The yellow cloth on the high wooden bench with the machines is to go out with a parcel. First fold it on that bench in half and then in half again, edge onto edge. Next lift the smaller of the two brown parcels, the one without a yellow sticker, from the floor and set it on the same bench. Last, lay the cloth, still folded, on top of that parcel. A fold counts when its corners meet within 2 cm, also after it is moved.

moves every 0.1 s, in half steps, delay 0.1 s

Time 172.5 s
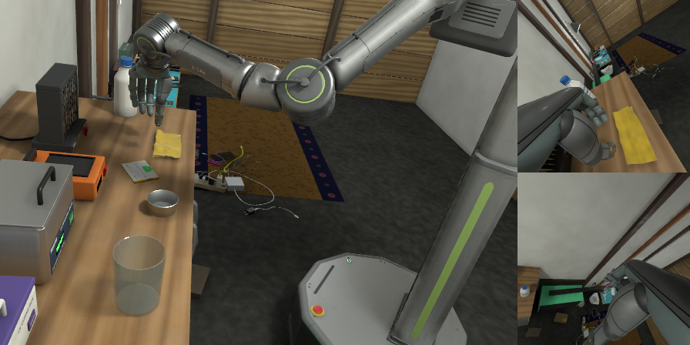C529 R513401618500600500413500550114t518487647i525624648m505625649r485625645l467623622e592411607 L456616509501600499529499404040t518473648i525416649m505415649r485415645l467412630e536566450

hold
hold
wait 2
L514520508502508500500t500503500i500497500m500497500r500497500l500497500
L523544519502514502500
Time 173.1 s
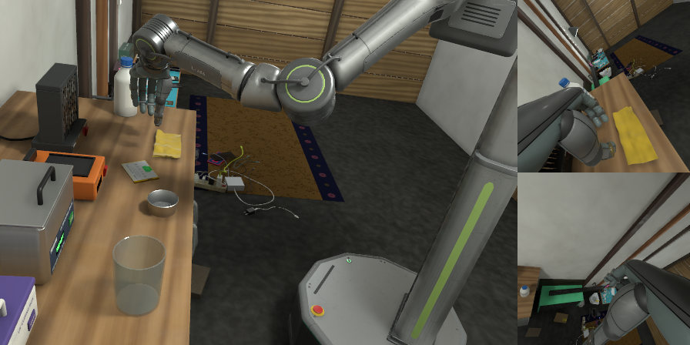C529 R513401618500600500413500550114t518487647i525624648m505625649r485625645l467623622e592411608 L456616509501600500526500403040t518473648i525416649m505415649r485415645l467412630e536566449

L531572525500520502500
L531582525500520502500
L523578519500514500500
L516562510500508500500
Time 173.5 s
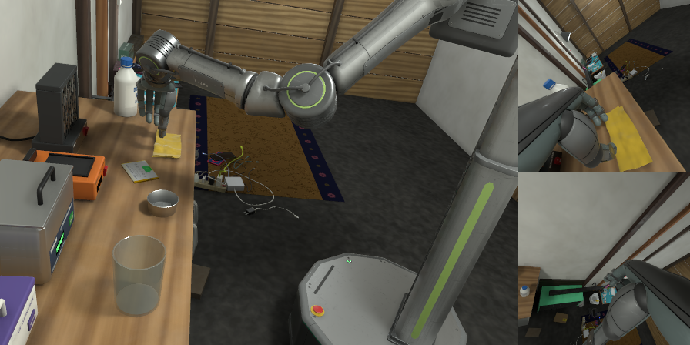C529 R513401618500600500413500550114t518487647i525624648m505625649r485625645l467623622e592411607 L460626512500600500517500401045t518476648i525413649m505412649r485412645l467410630e538569454

L508536504
hold
L504502500
hold
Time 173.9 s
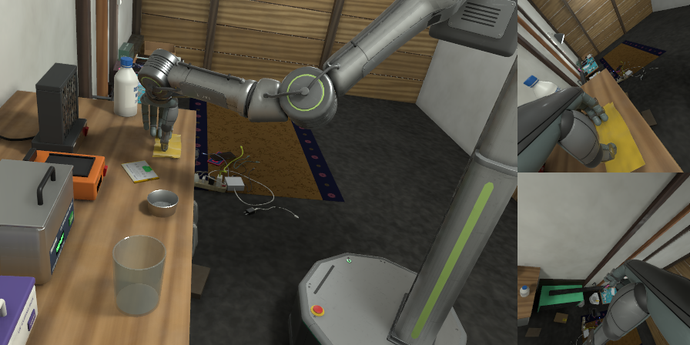C529 R513401618500600500413500550114t518487647i525624648m505625649r485625645l467623622e592411607 L462635513500600500513500401045t518476648i525413649m505412649r485412645l467410630e539571458

hold
hold
L502498502
L502502502
L502504502
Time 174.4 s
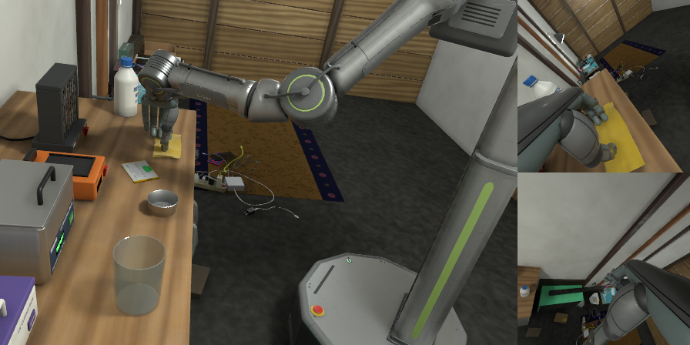C529 R513401618500600500413500550114t518487647i525624648m505625649r485625645l467623622e592411607 L462635514500600500513500401045t518476648i525413649m505412649r485412645l467410630e539572458

L504506500
hold
hold
Li500499500
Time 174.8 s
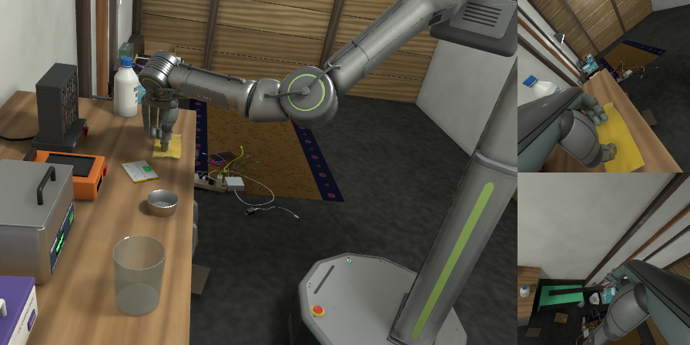C529 R513401618500600500413500550114t518487647i525624648m505625649r485625645l467623622e592411607 L462635514500600500513500401045t518476648i525413649m505413649r485412645l467410630e539572458

hold
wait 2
Lt500497500i500502500m500503500r500503500l500504500
Lt500495500i500504500m500505500r500505500l500505500
Lr500505500l500505500
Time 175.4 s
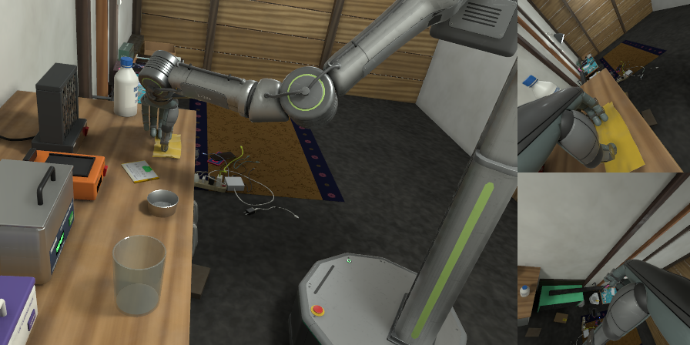C529 R513401618500600500413500550114t518487647i525624648m505625649r485625645l467623622e592411607 L462635514500600500513500401044t518476648i525413649m505414649r485413645l467412630e539572458

L504504500i500504500m500505500r500505500l500505500
Lt500496500i500504500m500504500r500505500l500505500
Lt500496500i500504500m500505500r500505500l500505500
Lt500495500i500504500m500505500r500505500l500505500
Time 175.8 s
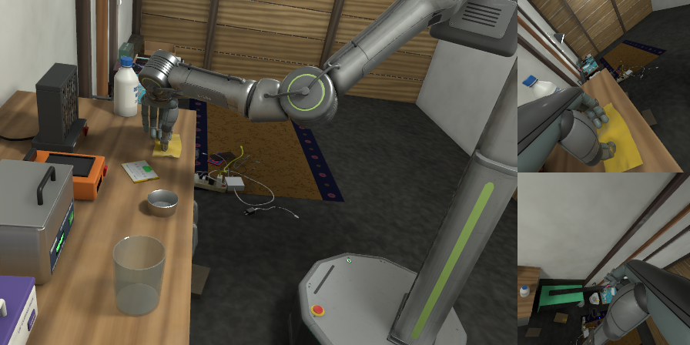C529 R513401618500600500413500550114t518487647i525624648m505625649r485625645l467623622e592411607 L462635514500600500513500401036t517473648i525418649m505420649r485420645l467418630e539572458

Lt500495500i500504500m500505500r500505500l500505500
Lt501495500i500504500m500505500r500505500l500505500
Lt501494500i500504500m500505500r500505500l500505500
L504504500t501494500i500504500m500505500r500505500l500505500
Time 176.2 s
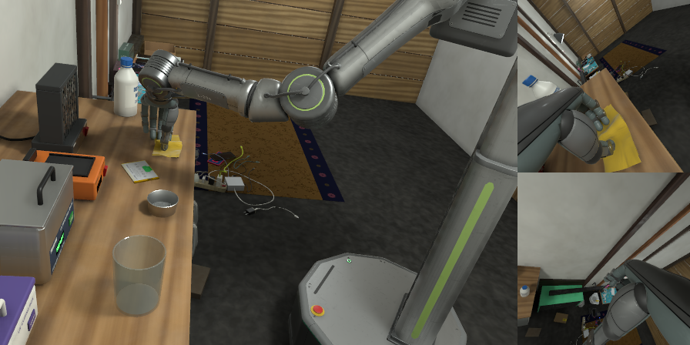C529 R513401618500600500413500550114t518487647i525624648m505625649r485625645l467623622e592411607 L462635514500600500513500401027t517469648i525423649m505426649r485426645l467424630e539572458

Lt501494500i500504500m500505500r500505500l500505500
Lt500493500i500504500m500505500r500505500l500505500
Lt500493499i500504500m500505500r500505500l500505500
L504502500t500492499i500505500m500505500r500505500l500505500
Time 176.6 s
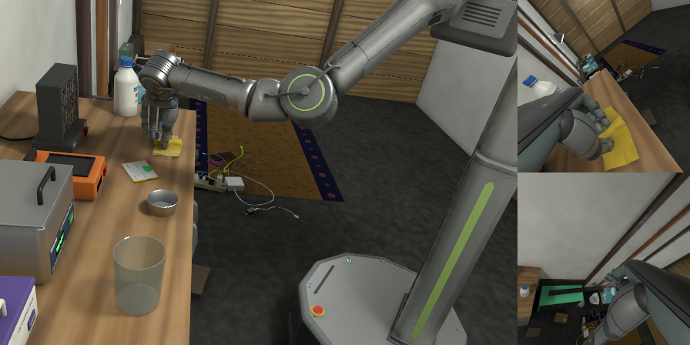C529 R513401618500600500413500550114t518487647i525624648m505625649r485625645l467623622e592411607 L462635514500600500513500401016t517464649i525428649m505433649r485433645l467431630e539571458

Lt501493499i500505500m500505500r500505500l500505500
L504504500i500505500m500505500r500505500l500505500
L504504498t500496500i500505500m500505500r500505500l500505500
Lt500496500i500505500m500505500r500504500l500504500
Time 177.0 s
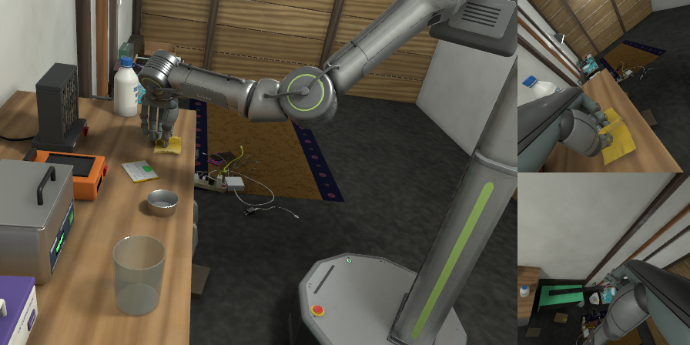C529 R513401618500600500413500550114t518487647i525624648m505625649r485625645l467623622e592411607 L462635514500600501513501401003t518457648i525434649m505439649r485439645l467437630e539572458

Lt500496500i500505500
R506502500 Lt500494500i500506500m500501500
Lt500498499i500506499
Lt500492498m500503499
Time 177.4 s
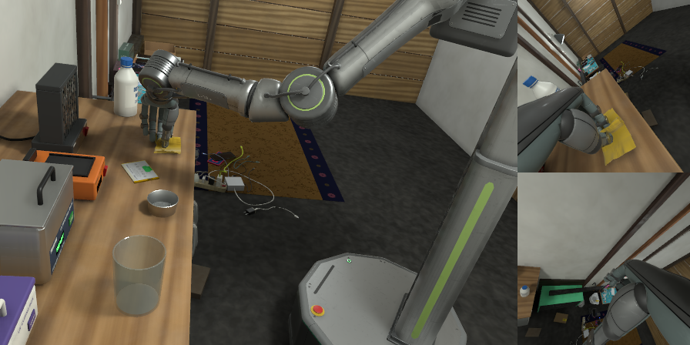C529 R513401618500600500413500550114t518487647i525624648m505625649r485625645l467623622e592411607 L462635514500600501513501401000t518456649i525437650m505440650r485442645l467440630e539572458

Lt501482494i499510496m500507497
L504506498t503472490i498514494m501509496
Lt503470488i498516493m501510496
Lm501509496
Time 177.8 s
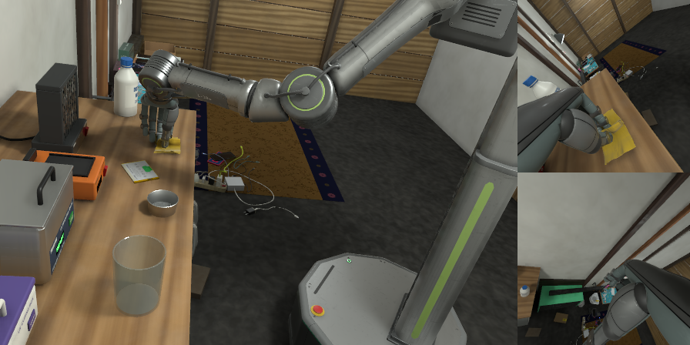C529 R513401618500600500413500550114t518487647i525624648m505625649r485625645l467623622e591411607 L462635514500600500513500401000t518455648i524438650m505442649r485442645l467440630e539572458

L504504500t503471488
hold
hold
hold
L504478498
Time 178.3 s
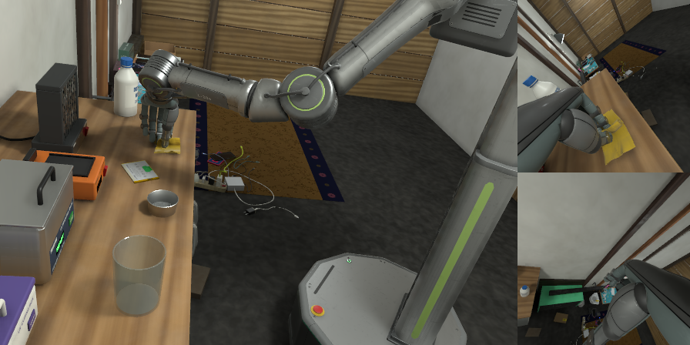C529 R513401618500600500413500550114t518487647i525624648m505625649r485625645l467623622e591411607 L462635514500600500513500401000t518455648i524438650m504442650r485442645l467440630e539572458

L504452498500498500500
L506430500498490498500
L512424500496480496500
L518440499492470494500
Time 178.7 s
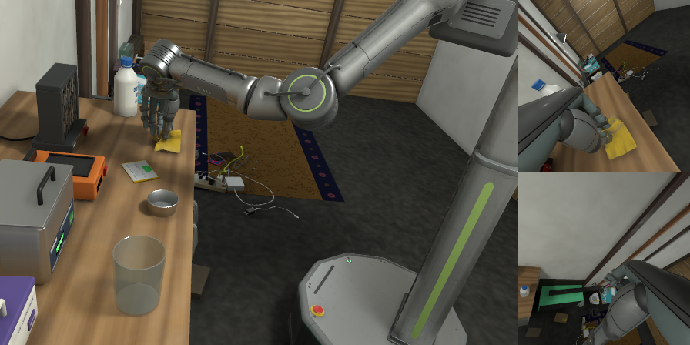C529 R512401618501600500413500550114t518487647i525624648m505625649r485625645l467623622e592411608 L462628514501600500516500401000t518454648i524438650m504443650r485442645l467440630e539571455

L520462501492464492500
L520480501490460490500
L518490501490460490500
L518494501490458490500
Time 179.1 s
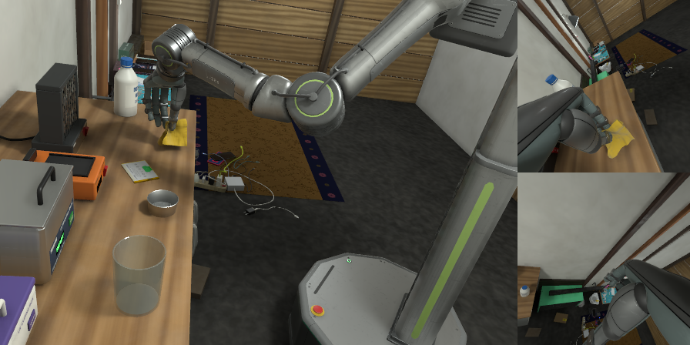C529 R513401618500600500413500550114t518487647i525624648m505625649r485625645l467623622e592411608 L465622513506600495536494407000t518454648i524438650m504443650r485442645l467440630e542572452

L520494501490458492500
L522494499490458492500
L520494499490460492500
L520494499490460492500
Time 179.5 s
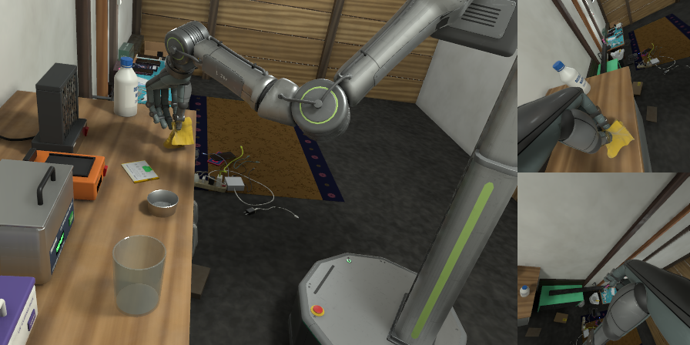C529 R513401618500600500413500550114t518487647i525624648m505625649r485625645l467623622e592411608 L468621513513599492557486419000t517454648i524438650m504443650r485442645l467440630e545574452

L520494499490458492500
L520494499490458490500
L520494499490458490500
L518494499490460490500
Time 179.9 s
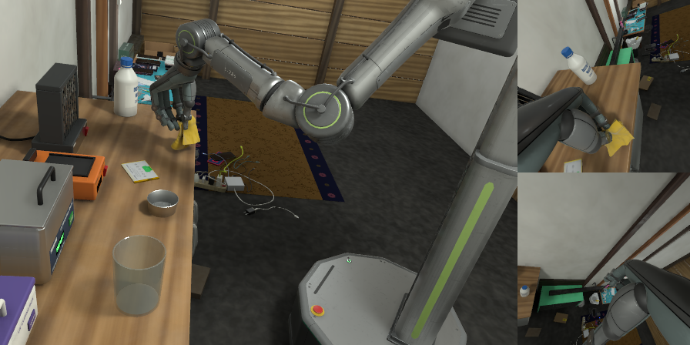C529 R513401618500600500413500550114t518487647i525624648m505625649r485625645l467623622e592411608 L472620512521597491574478437000t517454648i524438650m504442650r485442645l467440630e548577453

L520496499490460492500
L520496499490460492500
L520494499490458492500
L520494499490458490500
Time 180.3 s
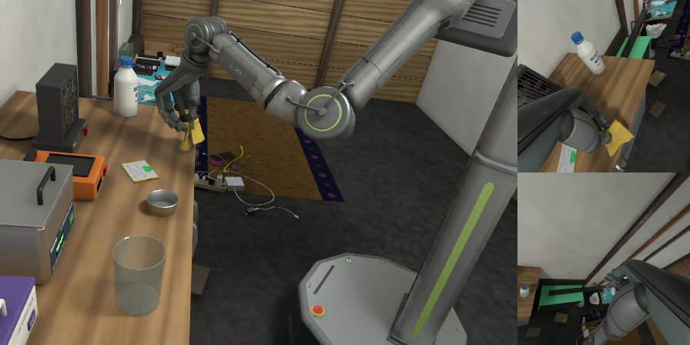C529 R513401618500600500413500550114t518487647i525624648m505625649r485625645l467623622e592411608 L475620512528596492586471458000t517454648i524438650m504442650r485442645l467440630e549579456

L520494499490460490500
L518494499490464492500
L516496498492468492500
L512496498494478496500
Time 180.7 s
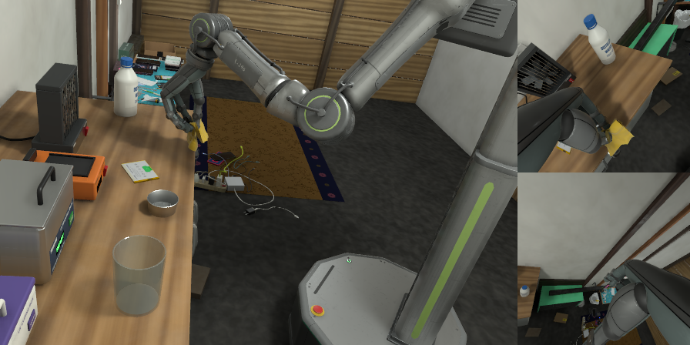C529 R513401618500600500413500550114t518487647i525624648m505625649r485625645l467623622e591411607 L478619512535594494591465480000t517454648i524438650m504442650r485442645l467440630e550580459

hold
hold
hold
hold
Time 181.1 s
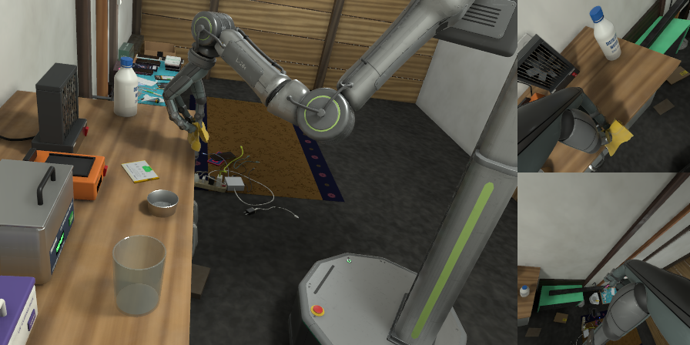C529 R513401618500600500413500550114t518487647i525624648m505625649r485625645l467623622e591411607 L479619512537593495592463488000t517454648i524438650m504442650r485442645l467440630e550581461

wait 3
L514498502498494488500
L526502503499488478500
L536506503497482468500
L542512501497482464500
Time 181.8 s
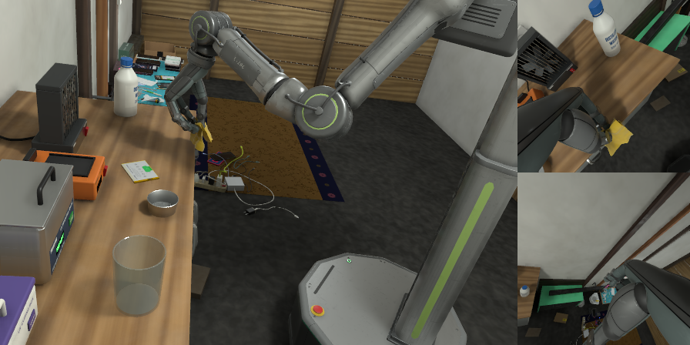C529 R513401618500600500413500550114t518487647i525624648m505625649r485625645l467623622e591411607 L482620512544590496589456491000t517454648i524438650m504442650r485442645l467440630e549580462

L544526501497486462500
L540542501499490464500
L524556501499494470500
L504560500499498478500
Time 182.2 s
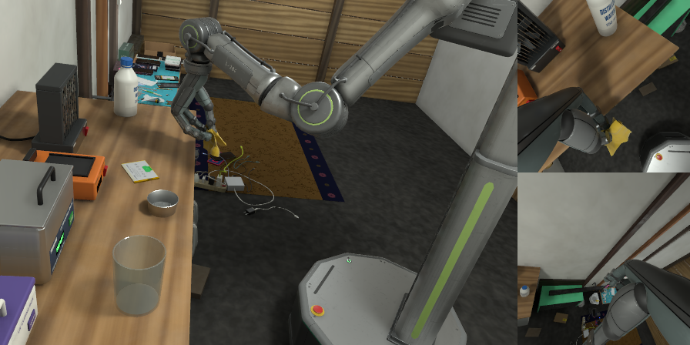C529 R513401618500600500413500550114t518487647i525624648m505625649r485625645l467623622e591411607 L489624512562578500578438499000t517454648i524438650m504442650r485442645l467440630e547579465

L476548501498500486500
L452530501500500494500
L434512500
L428504500
